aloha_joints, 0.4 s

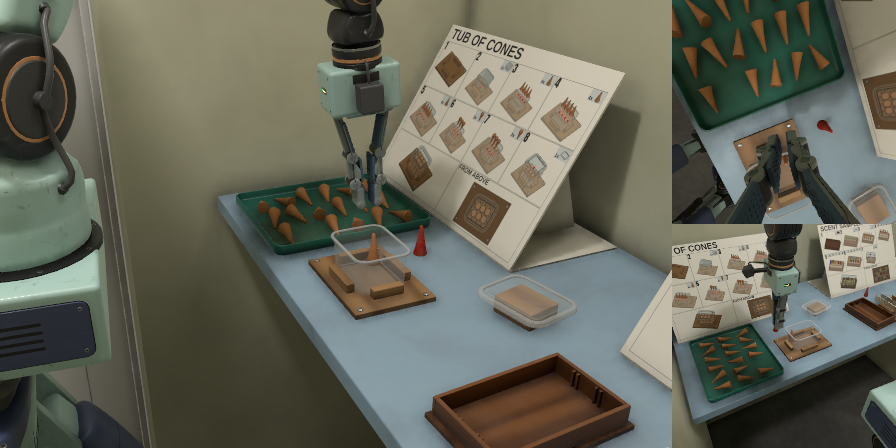R joints -49 30 -28 114 21 36 99, 453 197 100, 9 1 -100, 100 -1 9, 10. Torso joints 345. Camera 128 -667 476, 28 86 -42, 95 -31 0
[-0.861, 0.516, -0.497, 1.983, 0.362, 0.636, 1.722, 0.07, 0.345]

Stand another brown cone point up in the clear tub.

[-1.002, 0.774, -0.570, 1.630, 0.373, 0.920, 2.061, 0.07, 0.346]
